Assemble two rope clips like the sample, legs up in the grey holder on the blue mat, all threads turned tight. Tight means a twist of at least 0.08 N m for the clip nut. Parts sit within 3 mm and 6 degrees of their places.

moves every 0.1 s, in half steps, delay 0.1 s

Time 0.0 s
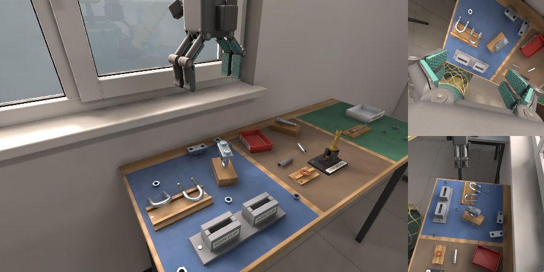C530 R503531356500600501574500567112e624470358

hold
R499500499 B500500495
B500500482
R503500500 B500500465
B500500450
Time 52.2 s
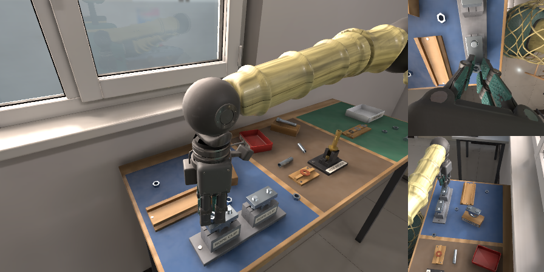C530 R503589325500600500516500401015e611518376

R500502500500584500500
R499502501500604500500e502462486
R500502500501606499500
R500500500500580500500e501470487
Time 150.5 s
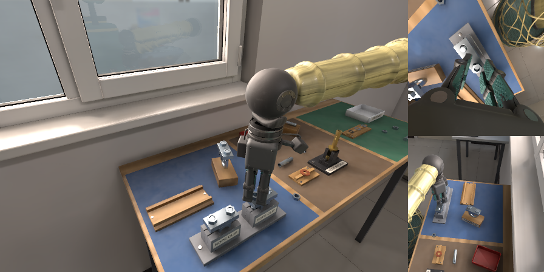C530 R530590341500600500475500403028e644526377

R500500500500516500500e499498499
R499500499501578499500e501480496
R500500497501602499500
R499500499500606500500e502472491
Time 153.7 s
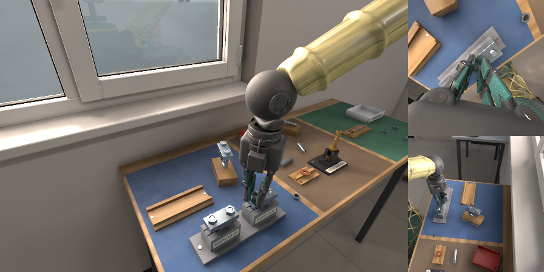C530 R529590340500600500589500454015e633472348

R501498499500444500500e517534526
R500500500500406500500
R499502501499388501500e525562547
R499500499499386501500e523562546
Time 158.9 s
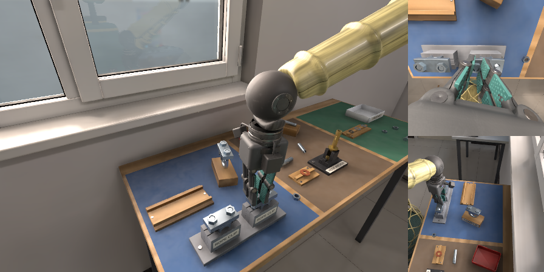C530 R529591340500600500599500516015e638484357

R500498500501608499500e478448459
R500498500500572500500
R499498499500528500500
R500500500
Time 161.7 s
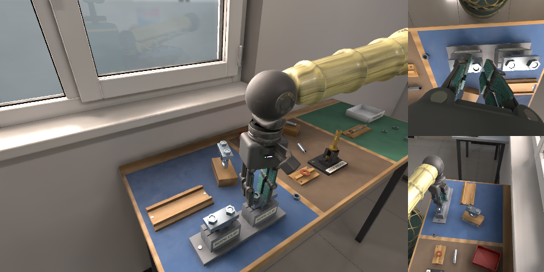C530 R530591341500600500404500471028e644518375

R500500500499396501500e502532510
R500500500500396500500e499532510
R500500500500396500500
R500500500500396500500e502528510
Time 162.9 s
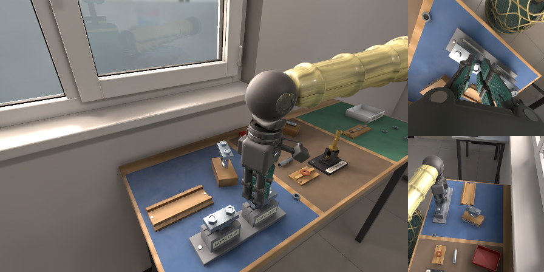C530 R530591340500600500430500428015e644523377

R500498500501604499500e500472492
R499498499501604499500
R499500499500604500500e499470489
R499498499500604500500e499472489
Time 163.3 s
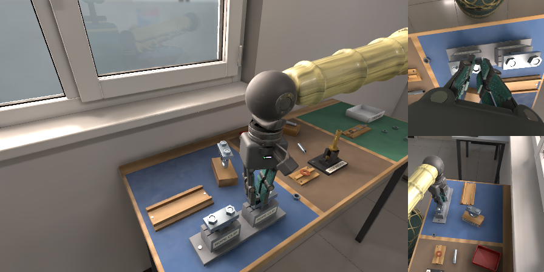C530 R530591340500600500400500497015e644517375

R500498500501604499500
R500500500501606499500e496466486
R499498499501608499500
R500498500500608500500e498464485
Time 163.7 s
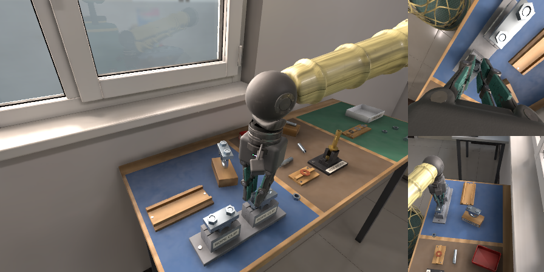C530 R530591340500600500427500568015e644510372

R500498500500608500500e498466485
R500500500501610499500e495462482
R500500500501608499500e492460479
R499498499501608499500e490458478
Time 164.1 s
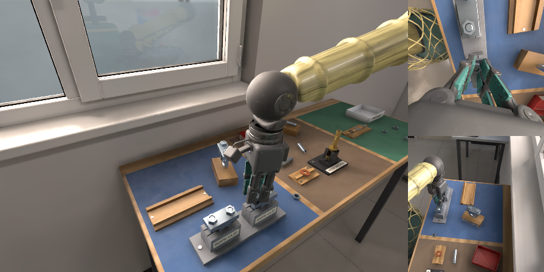C530 R530591340500600500499500600015e643502368

R499498499501608499500e489456476
R500498500501610499500
R500498500501608499500e489452474
R499498499500608500500
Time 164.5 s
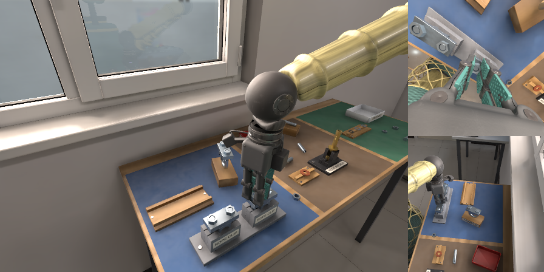C530 R530591340500600500571500570015e641493363

R500500500500610500500e487452469
R500498500501610499500e484452467
R500498500501610499500
R499498499500608500500e478446459
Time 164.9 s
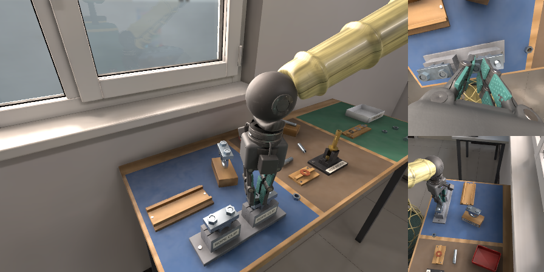C530 R529591340500600500600500497015e637483357

R499498499500576500500
R500498500500532500500
hold
hold
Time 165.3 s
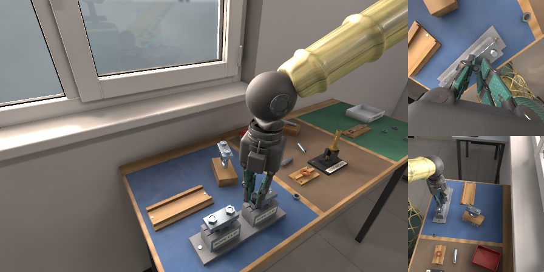C530 R529591340500600500589500454015e634474350

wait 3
R499498499
hold
hold
R499498499500454500513e511526521
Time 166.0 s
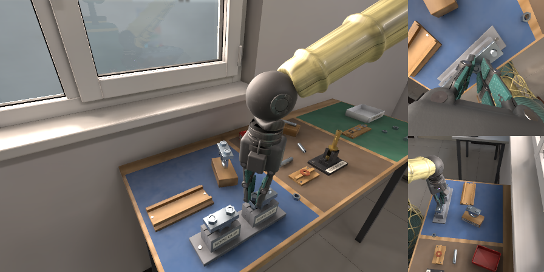C530 R529591340500600500589500454015e634474350

R499498499500408500500e520550540
R501500501500388500500
R501502501499388501500e522556539
R499500499499388501500e519558539
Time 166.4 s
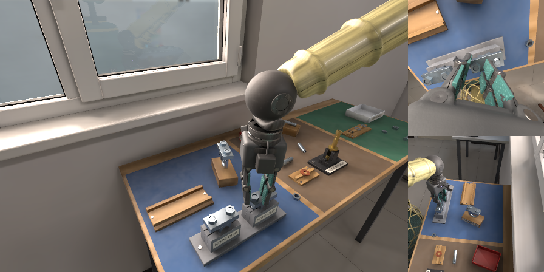C530 R529591340500600500600500506028e637482356

R500500500500388500500e516556536
R500502500500390500500
R500502500500392500500e511546526
R499500499500394500500
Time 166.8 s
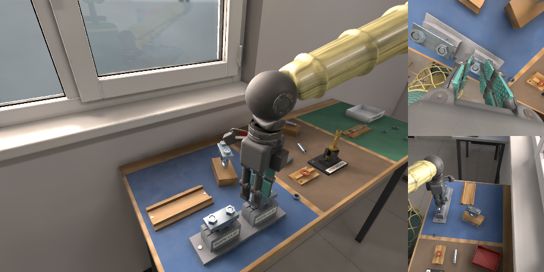C530 R529591340500600500563500578028e641493364

R500500500499394501500e510544522
R500498500499392501500e510546522
R500500500500394500500e505544521
R500502500500394500500
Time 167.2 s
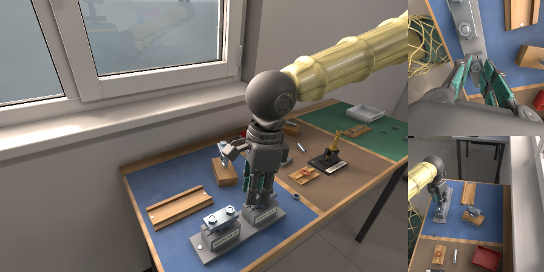C530 R529591340500600500488500599028e643503369

R499500499500394500500e504538517
R499498499499394501500
R500500500499394501500e504536514
R500500500500392500500e502536515
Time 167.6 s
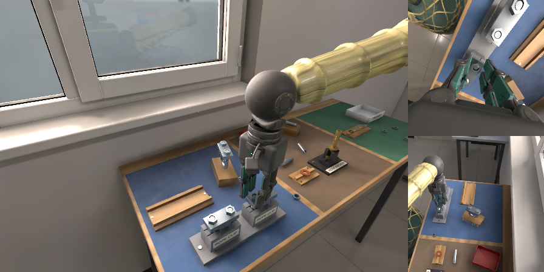C530 R529591340500600500421500562028e643511372

R501502499500392500500
R500502500499394501500e501532511
R499500499499394501500e501534511
R499500499500394500500e499534513
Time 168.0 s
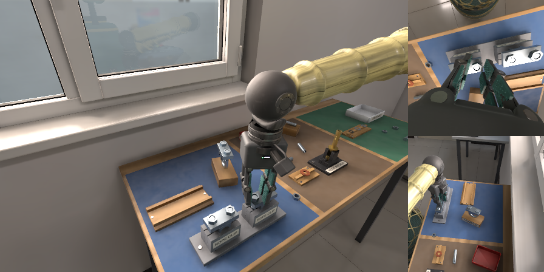C530 R530591341500600500401500487028e644518375

R500500500501394501500
R500500500499392501500e500530508
R500500500500394500500e499532510
R500500500500394500500
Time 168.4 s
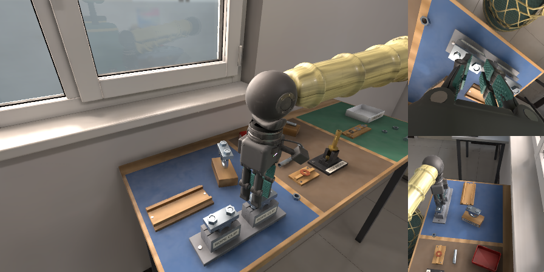C530 R530591340500600500440500420028e644524377

R500500500500398500500e499526507
R499498499500432500500
R500500500
R500500500500496500500
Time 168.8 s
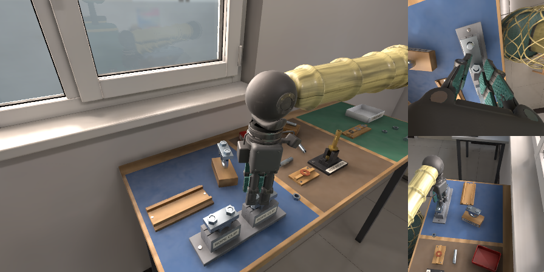C530 R530591341500600500503500400028e644530379

hold
R500500500500502500481
hold
R499500499500508500500
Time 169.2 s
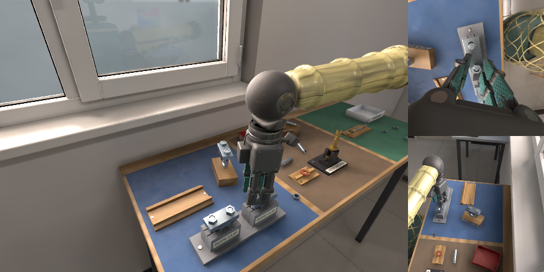C530 R530591341500600500505500400026e644530378

R499500499500542500500e501492499
R499500499500582500500
R499500499500602500500e501474493
R500500500500604500504e500476492
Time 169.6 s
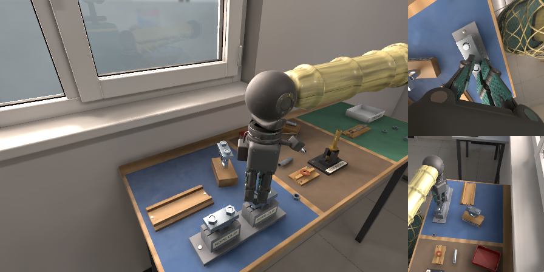C530 R530591341500600500474500403015e644527378

R500500500500604500500e502474491
R500500500500606500500e501472490
R499500499501606499500e500472492
R499500499500606500500
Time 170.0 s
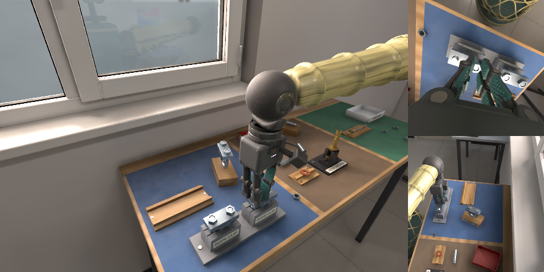C530 R530591341500600500414500450015e644521376

R500500500500606500500e499468489
R500500500500606500500e499472489
R500500500501604499500
R499500499501604499500e495466487
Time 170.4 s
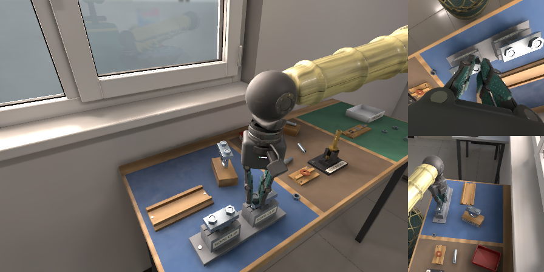C530 R530591341500600500403500526015e644515374

R499500499500606500500
R500500500500606500500e499468486
R500500500500606500500
R500500500501606499500e495464485
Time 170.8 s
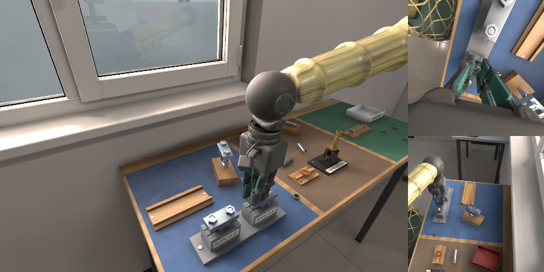C530 R529591340500600500449500586015e643507371

R499500499501606499500
R499500499500604500500e493462480
R500500500500606500500e495464479
R500500500500608500500e493462478
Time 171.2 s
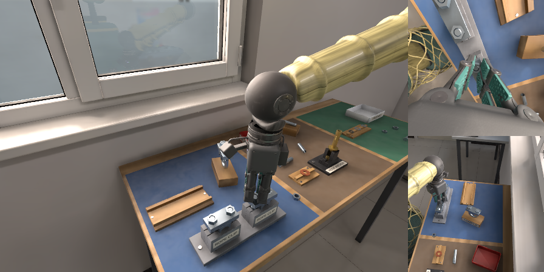C530 R529591340500600501525500597015e642499367

R500500500500610500500
R499500499500610500500e487452472
R499500499500610500500e486456474
R500500500499610499500
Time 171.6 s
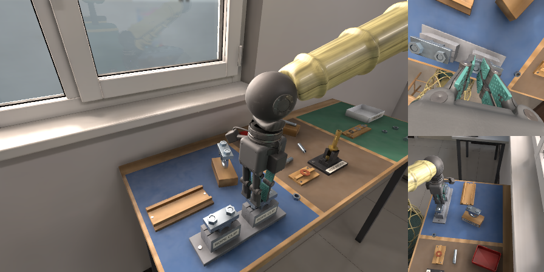C530 R529591340500600500587500548015e639489361

R500500500499610499500e483448463
R500500500501600499500e481454464
R500500500501588499500e481458467
R500500500501572499500
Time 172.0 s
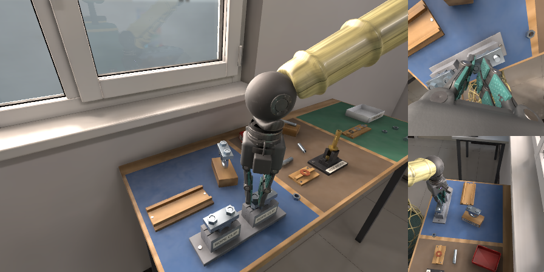C530 R529591340500600500596500472015e636479354

R500500500501558499500e485470475
R500500500500544500500
R500500500500532500500
R500498500500518500500
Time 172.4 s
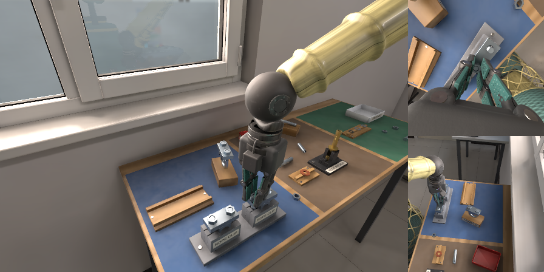C530 R529591340500600500575500433016e633472348

hold
hold
R500500500500502500510
hold
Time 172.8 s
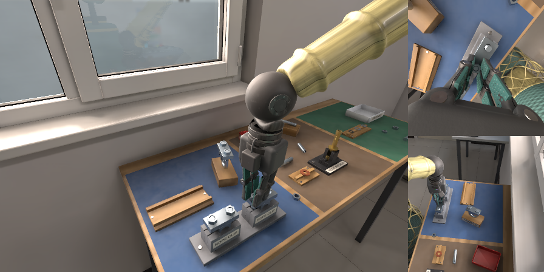C530 R530591340500600500570500428016e632471347

hold
hold
hold
R499498499
hold
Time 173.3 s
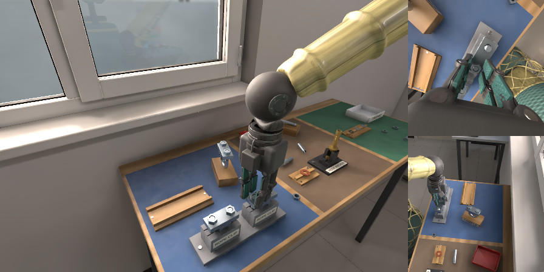C530 R530591340500600500569500427026e632471347

R500494500500498500500
R503488503500494500500
R512482508500480500500e530512508
R523478513500460500506e547524516
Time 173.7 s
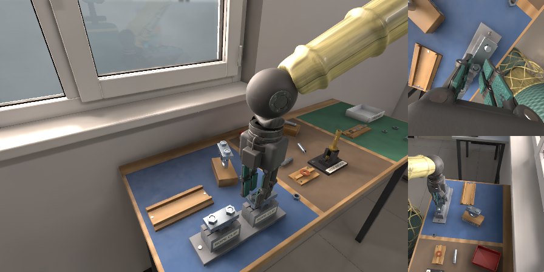C530 R530589341500600500572500430026e633470347

R538480521500434500500e569540525
R549484526500414500500e582552529
R552492529500402500500e585562531
R552498529500400500500e579564529
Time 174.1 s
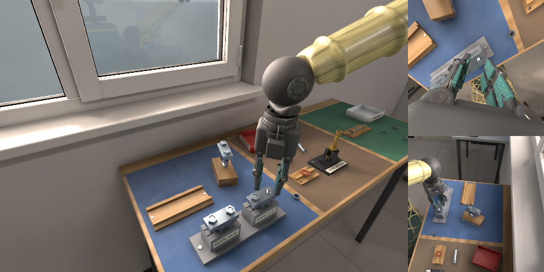C530 R539585345500600500597500476032e647478351

R551504527500400500500e573564523
R549508526500400500500e570562518
R549514526500402500500e563560514
R547516526500402500500e560558511
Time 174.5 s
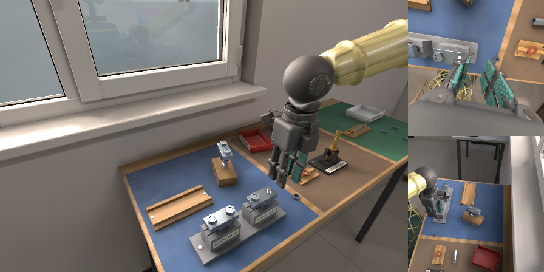C530 R550587352500600500588500548032e664493357

R545520525500402500500e554558509
R541530524500402500500e549558509
R538536521500404500500e541556508
R531540517500412500500e533550508
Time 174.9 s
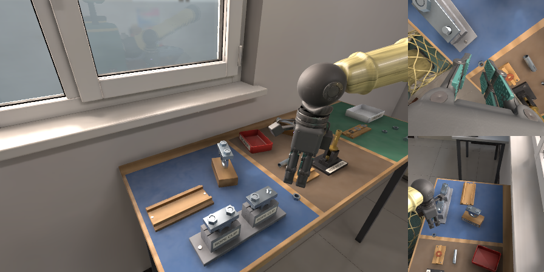C530 R560592357499600500534500594032e676505359

R523542513500422500500e523542507
R515536508500444500500e513530506
R507524504500468500500e507518504
R503512500501486499500e502508504
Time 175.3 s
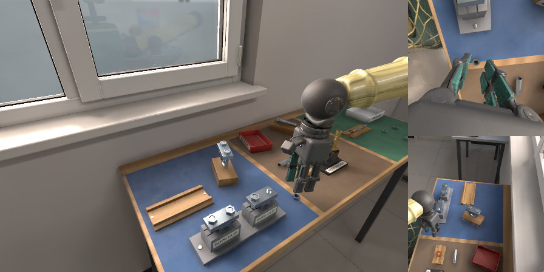C530 R564600360500600499485501599032e682515360

Re500504503
R499500499500500500500
hold
hold
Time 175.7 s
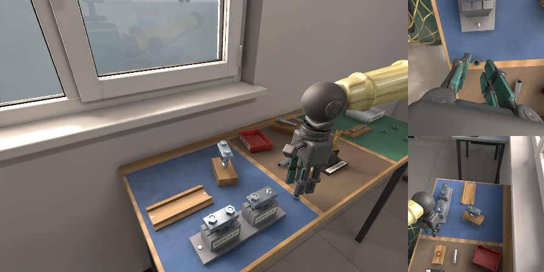C530 R565601359500600500481500598032e682516361

R499504501
R499510501
R501520501500502500500
R501530501500504500500
